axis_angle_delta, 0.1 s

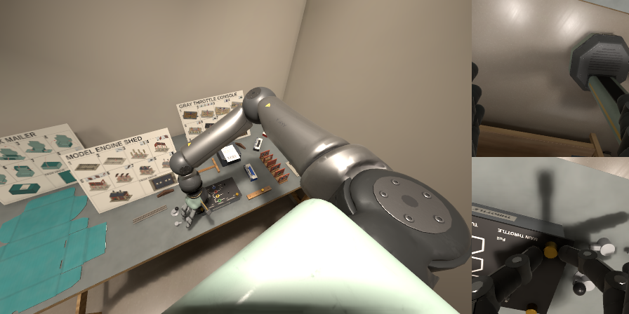R 447 -82 59, 1 -1 -100, -18 98 -1, 15, tips 0 -17 145, 23 86 142, 0 16 146, -23 79 144. L 317 484 383, 0 0 -100, 0 -100 0, 126, tips 0 76 145, 23 -74 147, 0 -74 147, -23 -74 147. Base. Head -34 49. Camera 119 -42 741, 54 -37 -75, -57 -82 0

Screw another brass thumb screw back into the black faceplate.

right position: 0.0 0.0 0.0; rotation: 0.00 0.00 1.00 29.0; gripper: 1.5; thumb: 0.0 -0.1 0.0; index: 0.0 0.7 -0.4; middle: 0.0 0.0 0.0; ring: 0.0 1.1 -0.6
left position: 0.0 0.0 0.0; rotation: 0.97 -0.25 0.00 0.1
base: 0.0 0.0 0.0
